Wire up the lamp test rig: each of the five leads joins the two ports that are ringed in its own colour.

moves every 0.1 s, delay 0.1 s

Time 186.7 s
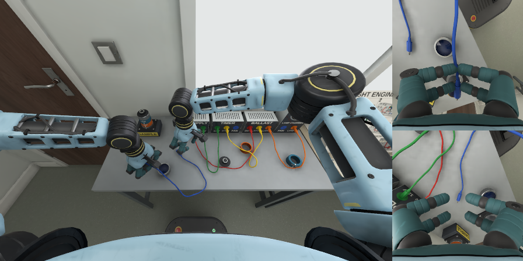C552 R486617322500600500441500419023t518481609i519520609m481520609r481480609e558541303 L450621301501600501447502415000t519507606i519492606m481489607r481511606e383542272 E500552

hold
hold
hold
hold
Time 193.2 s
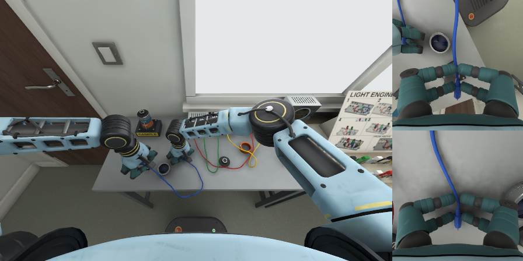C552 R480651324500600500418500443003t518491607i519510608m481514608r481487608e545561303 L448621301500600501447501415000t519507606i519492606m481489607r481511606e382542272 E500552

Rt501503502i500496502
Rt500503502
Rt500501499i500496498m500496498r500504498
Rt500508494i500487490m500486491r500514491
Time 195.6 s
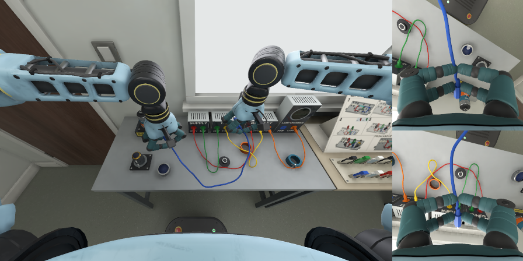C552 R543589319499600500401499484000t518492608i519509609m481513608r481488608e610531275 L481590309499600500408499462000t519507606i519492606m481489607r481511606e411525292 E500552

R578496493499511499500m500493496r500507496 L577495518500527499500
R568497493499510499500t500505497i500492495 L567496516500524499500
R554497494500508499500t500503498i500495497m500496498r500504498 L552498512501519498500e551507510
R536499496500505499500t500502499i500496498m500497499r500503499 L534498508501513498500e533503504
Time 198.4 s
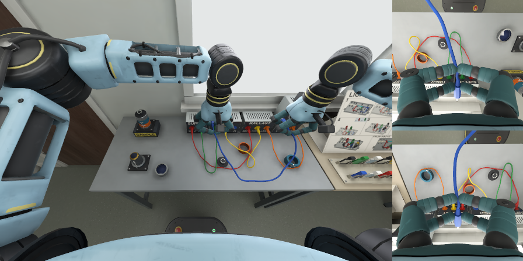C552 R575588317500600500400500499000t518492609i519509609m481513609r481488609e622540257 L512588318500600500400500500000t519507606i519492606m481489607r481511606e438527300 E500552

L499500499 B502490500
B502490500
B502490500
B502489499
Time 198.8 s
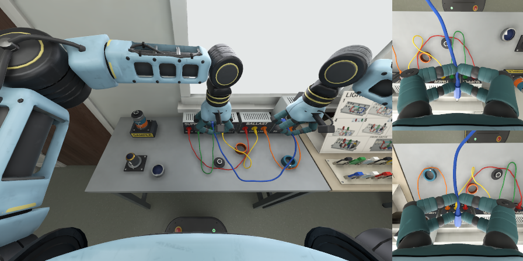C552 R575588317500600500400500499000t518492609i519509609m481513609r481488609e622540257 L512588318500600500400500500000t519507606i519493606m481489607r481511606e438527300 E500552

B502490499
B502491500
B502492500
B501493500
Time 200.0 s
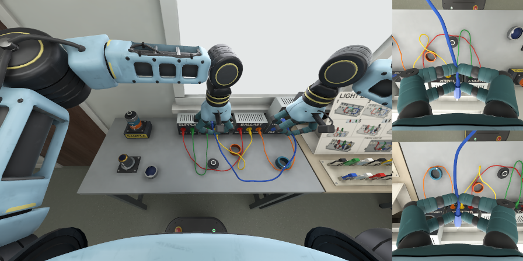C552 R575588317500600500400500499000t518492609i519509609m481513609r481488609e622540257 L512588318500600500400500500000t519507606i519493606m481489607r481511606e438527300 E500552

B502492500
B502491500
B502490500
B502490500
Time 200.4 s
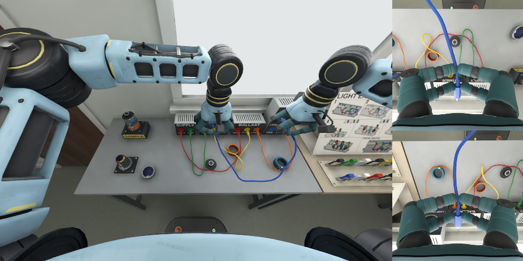C552 R575588317500600500400500499000t518492609i519509609m481513609r481488609e622540257 L512588318500600500400500500000t519507606i519493606m481489607r481511606e438527300 E500552

B502489500
B502489500
B502489500
B502490499
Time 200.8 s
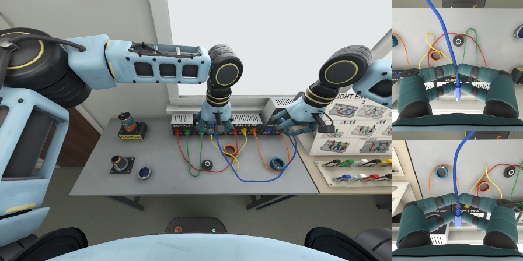C552 R575588317500600500400500499000t518492609i519509609m481513609r481488609e622540257 L512588318500600500400500500000t519507606i519493606m481489607r481511606e438527300 E500552

B502491499
B501493500
B501494500
B501495500
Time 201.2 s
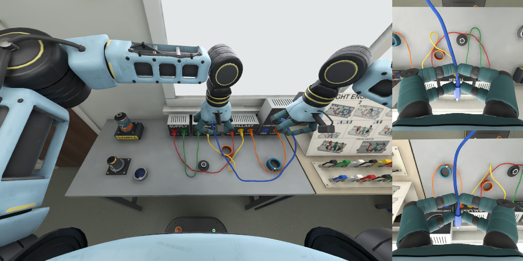C552 R574588317500600500400500499000t518492609i519509609m481513609r481488609e621540257 L512588317500600500400500500000t519507606i519493606m481489607r481511606e437527299 E500552

B501496500
hold
hold
B500499500
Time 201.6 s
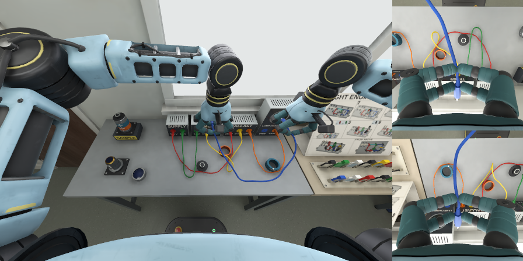C552 R574588317500600500400500499000t518492609i519509609m481513609r481488609e621540257 L512588318500600500400500500000t519507606i519493606m481489607r481511606e437527299 E500552

B501497500
B501494500
B501493500
B501492500
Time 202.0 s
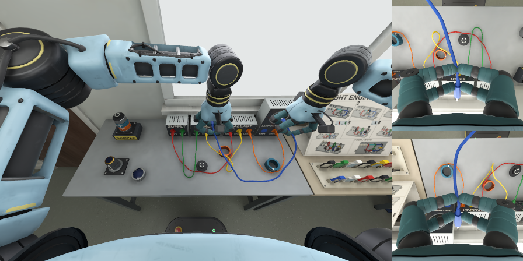C552 R575588317500600500400500499000t518492609i519509609m481513609r481488609e622540257 L512588318500600500400500500000t519507606i519493606m481489607r481511606e439527300 E500552

B502491500
B502490500
B502489500
B502489500
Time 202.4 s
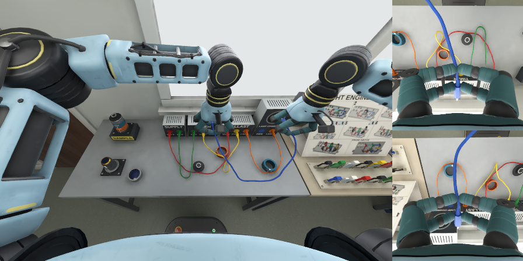C552 R575588317500600500400500499000t518492609i519509609m481513609r481488609e622540257 L512588318500600500400500500000t519507606i519493606m481489607r481511606e438527300 E500552

B503489500
B502490500
B502490499
B502491499
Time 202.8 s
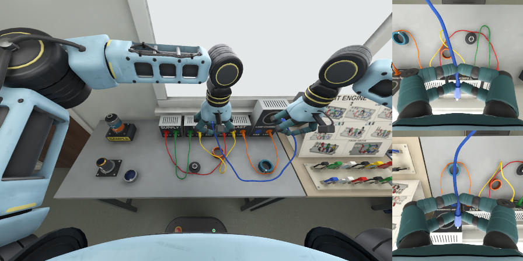C552 R575588317500600500400500499000t518492609i519509609m481513609r481488609e622540257 L512588317500600500400500500000t519507606i519493606m481489607r481511606e438527299 E500552

B502492500
B501494500
B501495500
hold
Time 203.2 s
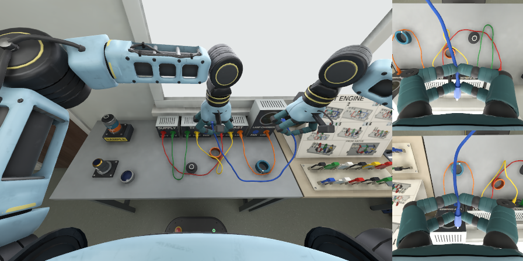C552 R574588317500600500400500499000t518492609i519509609m481513609r481488609e621540257 L512588317500600500400500500000t519507606i519493606m481489607r481511606e437527299 E500552

hold
hold
B500499500
hold
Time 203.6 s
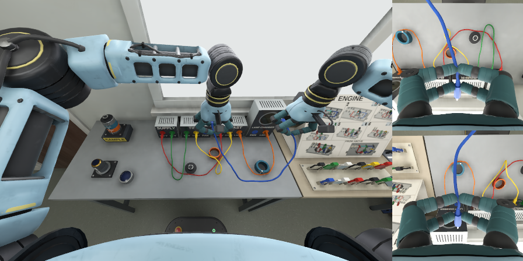C552 R574588317500600500400500499000t518492609i519509609m481513609r481488609e621540257 L512588318500600500400500500000t519507606i519493606m481489607r481511606e438527299 E500552

hold
hold
hold
hold
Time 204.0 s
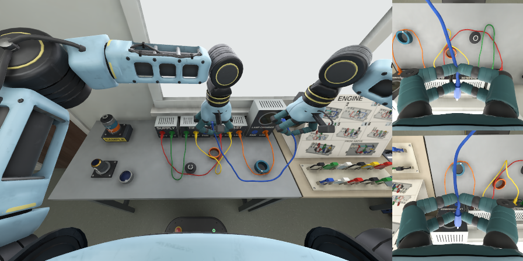C552 R575588317500600500400500499000t518492609i519509609m481513609r481488609e621540257 L512588318500600500400500500000t519507606i519493606m481489607r481511606e437527299 E500552

hold
hold
R500514502 L499514501
R500531505 L498531504
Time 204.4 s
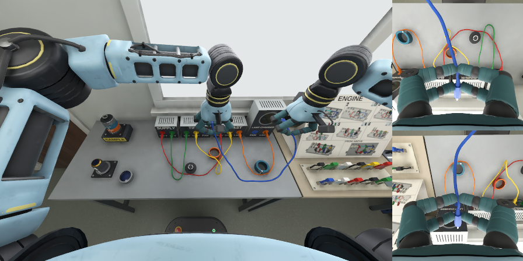C552 R575589317500600500400500499000t518492609i519509609m481513609r481488609e621540257 L512589318500600500400500500000t519507606i519493606m481489607r481511606e438527300 E500552

R500554509 L497554508500499500500
R500568513 L497569511e507532509
R500578517 L496579515500498500500e508536508
R500581521501499500500 L496581519e513540507
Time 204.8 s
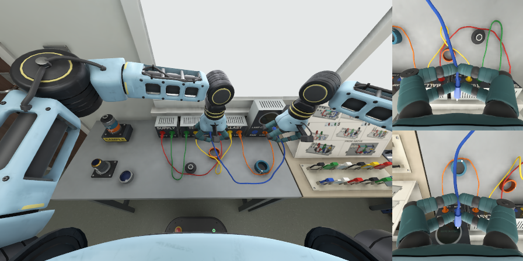C552 R575610322500600499400500499000t518492609i519509609m481513609r481488609e620544261 L512610321500600499400500499000t519507606i519493606m481489607r481511606e439537302 E500552

R499577524 L497576524501498499500e514543505
R499569526 L498569526e516541503
R499554523 L498554523
R499540518 L498540517
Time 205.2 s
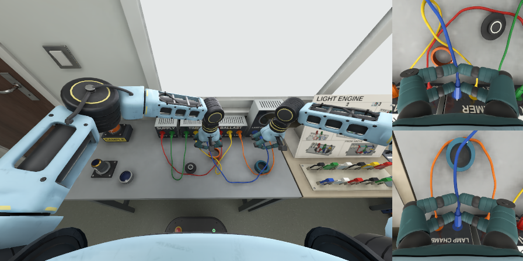C552 R575634330500600498400500499000t518492609i519509609m481513609r481488609e614548272 L511634329500600499400500497000t519507606i519493606m481489607r481511606e444551303 E500552

R499522510 L499522510
L499510504
hold
hold
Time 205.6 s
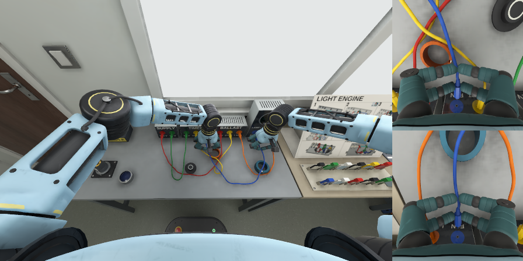C552 R575640333500600499400500499000t518492609i519509609m481513609r481488609e612550276 L511640332500600500400500497000t519507606i519493606m481489607r481511606e446555303 E500552

R499499499501500500500
hold
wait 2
R499499503501500500500 L499499505
R499498507503500500500 L500500511501500500500
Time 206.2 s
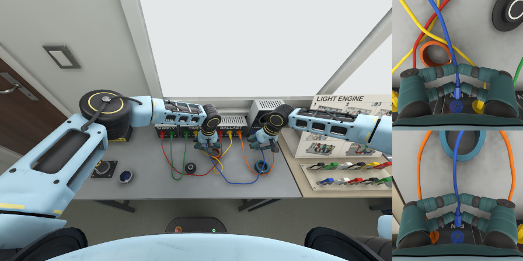C552 R575640333500600500400500499000t518492609i519509609m481513609r481488609e613550275 L511640333500600500400500497000t519507606i519493606m481489607r481511606e446555303 E500552

R499498510504500500500e496498505 L500500515
R500498511 L500500515
R500498511503500500500 L499499514
R499499512 L499499514
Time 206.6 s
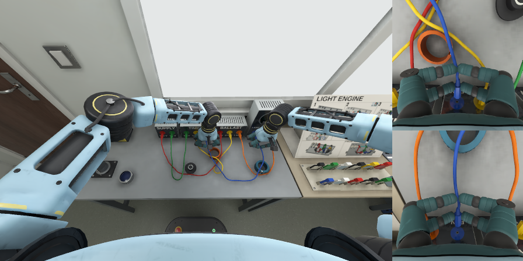C552 R575640336500600504400500499000t518492609i519509609m481513609r481488609e612550277 L511640338500600500400500497000t519507606i519493606m481489607r481511606e449557303 E500552

R499499512 L498499514
R499499512 L499500513
R499499509 L499500511
L499500508
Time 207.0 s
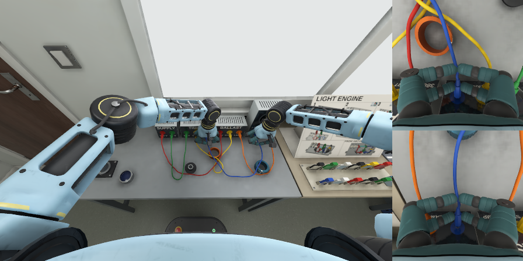C552 R575640341500600505400500499000t518492609i519509609m481513609r481488608e610550280 L511640342500600501400500497000t519507606i519493606m481489607r481511607e451559303 E500552

Rt500503498i500495497m500496498r500504498
Rm500497498r500503498
L499499503
L499499501
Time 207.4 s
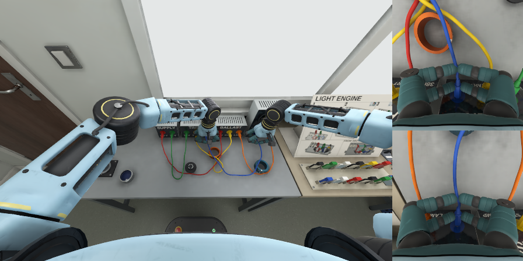C552 R575640342499600505400500498000t518492609i519509609m481512608r481488608e609551281 L511641343500600501400500497000t519507606i519493606m481490607r481512607e451559304 E500552

L499499500
hold
hold
hold
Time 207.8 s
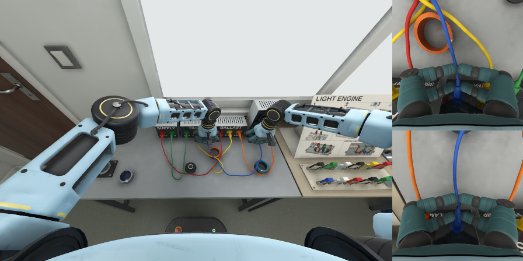C552 R575640342500600505400500498000t518492609i519509609m481512608r481488608e610550280 L511641342500600501400500497000t519507606i519493606m481490607r481512607e450558303 E500552

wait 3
Rt500501499i500497498r500502499
Rt500497500i500502499m500501499r500499500
Rt500492500i500507500m500504500r500495500
Rt500491501i500508501m500505501r500494501
Ri500508501r500495501
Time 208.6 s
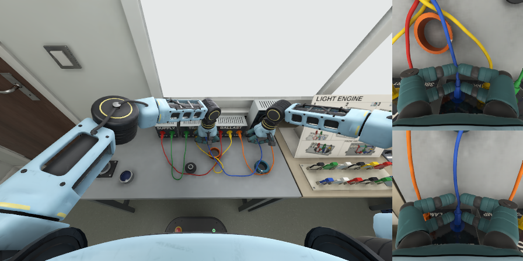C552 R575640342499600505400500498012t518486609i519514609m481515608r481485608e609550280 L511641342500600501400500497000t519507606i519493606m481490607r481512607e450558303 E500552

Ri500504500
Rr500499500
hold
R500500500499501500500
R500501500498501500500
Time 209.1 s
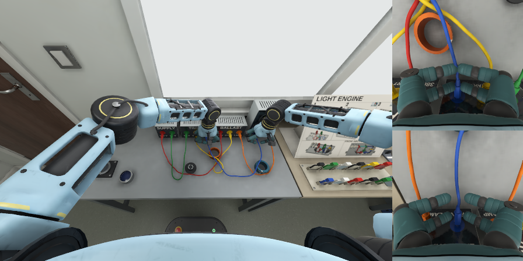C552 R575640342499600505400500499019t518483609i519518609m481518609r481482609e609550280 L511641342500600501400500497000t519507606i519493606m481490607r481512607e450558303 E500552

R500502500496501500500
R500502500496501500500
R499502500496501500500
hold
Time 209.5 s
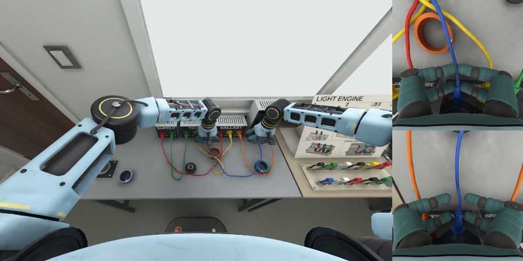C552 R575641342499600500400499500019t518483609i519518609m481518609r481482609e608551281 L511641342500600501400500497000t519507606i519493606m481490607r481512607e450558303 E500552

hold
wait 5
Rt500505500i500495500m500495500r500505500
hold
Rt500505500i500495500m500495500r500505500
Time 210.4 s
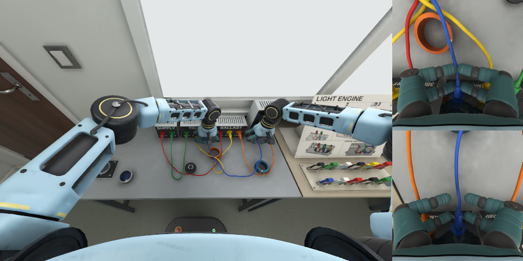C552 R575641342499600499400499500015t518485610i519516609m481516609r481484609e608551282 L511641342500600501400500497000t519507606i519493606m481490607r481512607e450558303 E500552

Rt500505500i500495500m500500499r500505500
Rt500505499i500495500m500501499r500499500
Rt500505499i500495500r500499499
Rt500505500i500495500r500499500
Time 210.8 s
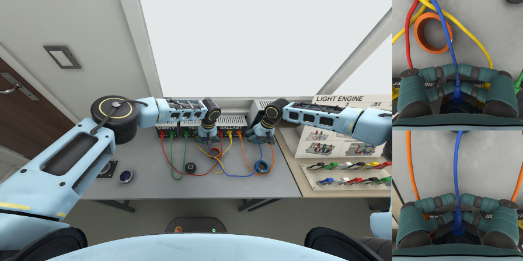C552 R575641342499600499400499500003t518491609i519510609m481515609r481487610e608551282 L511641342500600501400500497000t519507606i519493606m481490607r481512607e450558303 E500552

Rt500505500i500495500
Rt500503497i500495496m500495497r500505497
Rt500510491i500485487m500485490r500515489
Rt500515485i500478477m500478481r500522480
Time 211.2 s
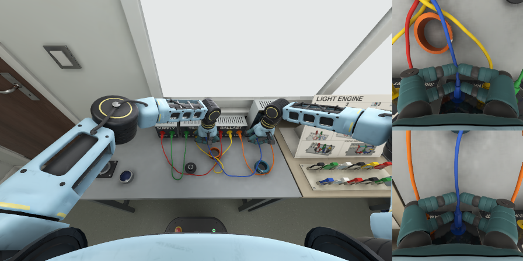C552 R575641342499600499400499500001t518492610i519510610m481514608r481487609e608551282 L511641342500600501400500497000t519507606i519493606m481490607r481512607e450558303 E500552

Rt500516484i500477476m500478480r500522479
R500498501
R500498504
R500498506
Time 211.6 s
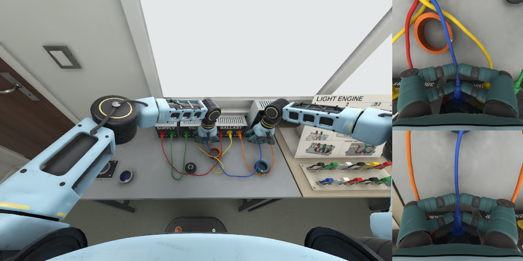C552 R575641342499600499400499500000t518493609i519509609m481512608r481489608e607551282 L511641342500600501400500497000t519507606i519493606m481490607r481512607e450558303 E500552

R499498509
R499498511
R499498512
R499498512
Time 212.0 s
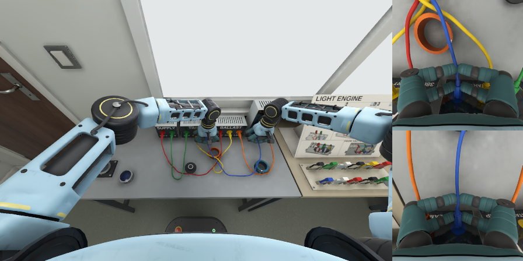C552 R575641344500600499400500500000t518493609i519509609m481512608r481489608e606552284 L511640342500600501400500497000t519507606i519493606m481490607r481512607e451559303 E500552

R500498509
hold
hold
R500498507
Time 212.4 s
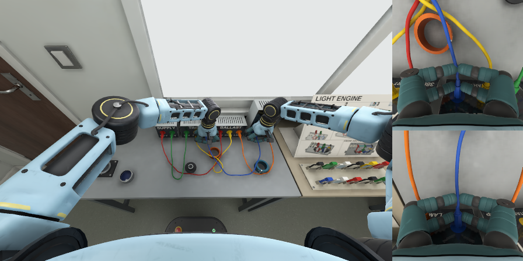C552 R575641345500600499400500500000t518493609i519509609m481512608r481489608e606552285 L511640343500600501400500497000t519507606i519493606m481489607r481512607e451559304 E500552

R500498504500500500500 L499500501
R500497503
hold
hold
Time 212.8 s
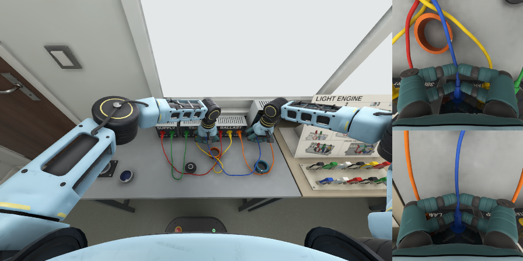C552 R575641344500600500400500500000t518493609i519509609m481512608r481489608e606552284 L511640342500600501400500497000t519507606i519493606m481490607r481512607e451559303 E500552

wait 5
Rt500513488i500480481m500482483r500518483 Lt500490491i500516485m500517484r500482484
Rt500501495i500492492m500492493r500507493 Lt500501498i500504495m500506494r500493494
Rt500487500i500510499m500507500r500492500 Lt500514502i500488502m500491501r500508501
Rt500482502i500517502m500513502r500486502 Lt500515504i500482504m500486503r500514503
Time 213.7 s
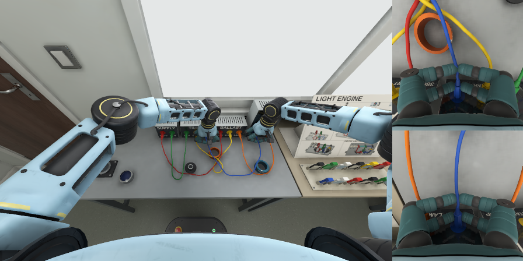C552 R575641344500600499400500500003t518490607i519509607m481513608r481487608e606552284 L511640342500600501400500497003t519510606i519491606m481488607r481513607e450558303 E500552

Rt500482503i500520503m500515502r500485502 Lt500518504i500480504m500484503r500515503
Rt500491501i500513502m500510502 Lt500509502i500488502m500490502r500510502
R499499498t500498500i500505500m500504501r500496500 Lt500504500i500496500m500496500r500504500
Ri500500499
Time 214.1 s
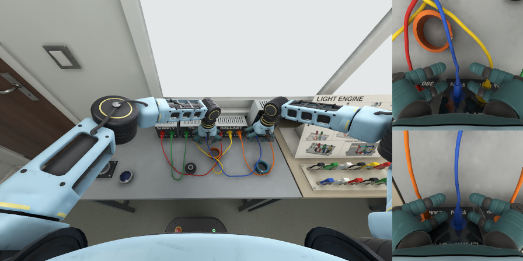C552 R575640345500600500400500500035t518475610i519526610m481526610r481474610e606552283 L511641342500600501400500497035t519526610i519475609m481475610r481525609e450558302 E500552

R499493496i500499500 L499493496
R499482492i500500501 L499482492
R499469483i500500501e512485486 L498469483e486476503
R499460471e519482477 L495461471500501500500e480470502
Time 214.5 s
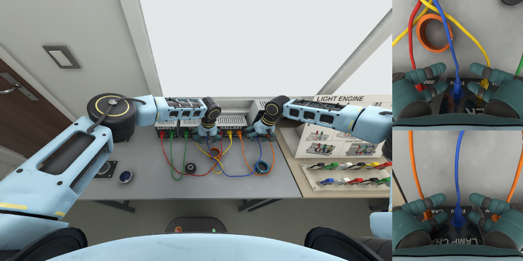C552 R575636342500600500400500500034t518475610i519525610m481526610r481475610e608549280 L511636340501600501400501497034t519525610i519475609m481475609r481525609e448555303 E500552

R500456458e525483466 L491457457e474465502
R500455445e529489455 L487456445499501500500e468463499
R500457439500500500500 L485458439498501500500
R499460438 L484460438498502500500
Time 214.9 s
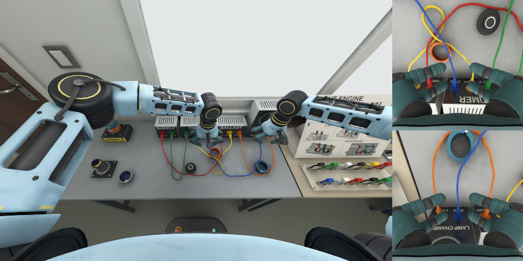C552 R576621327500600501400500500034t518475610i519525610m481526610r481475610e618545266 L508621324501600501400501498034t519525610i519475609m481475609r481525609e437542303 E500552

R499465445 L486466445
R499473456 L488473457
R499482471 L492483471
R499491485 L495491485
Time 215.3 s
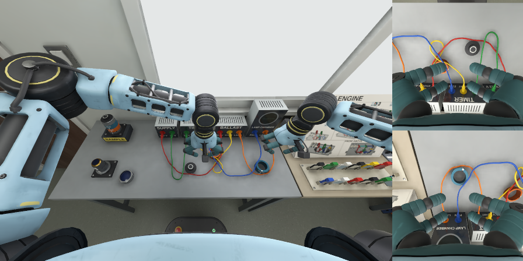C552 R575611311500600501400500500034t518475610i519525610m481526610r481475610e624548252 L504611309501600501400501500034t519525610i519475609m481475609r481525609e430535302 E500552

hold
hold
hold
hold
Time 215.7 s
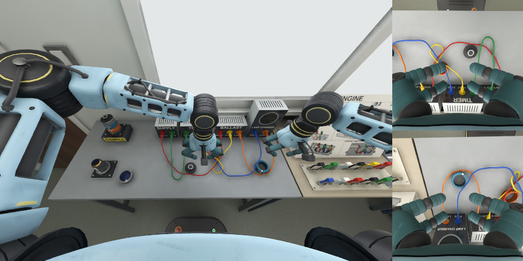C552 R575610310500600500400500500034t518475610i519525610m481526610r481475610e624548251 L504610307501600500400501500034t519525610i519475609m481475609r481525609e430534301 E500552

hold
hold
R499499499
hold
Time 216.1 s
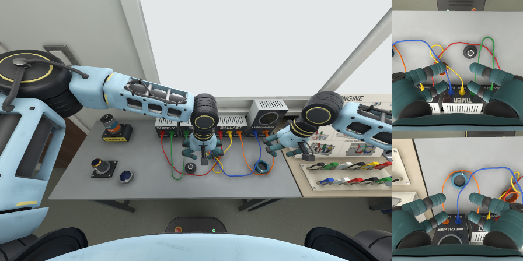C552 R575610310500600500400500500034t518475610i519525610m481526610r481475610e624548251 L504610307501600500400501500034t519525610i519475609m481475609r481525609e430534301 E500552

hold
hold
hold
hold
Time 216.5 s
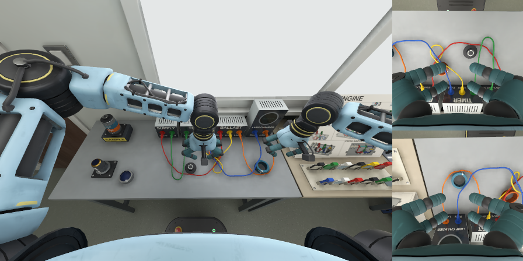C552 R575610310500600500400500500034t518475610i519525610m481526610r481475610e624548251 L504611307501600500400501500034t519525610i519475609m481475609r481525609e430534301 E500552

done
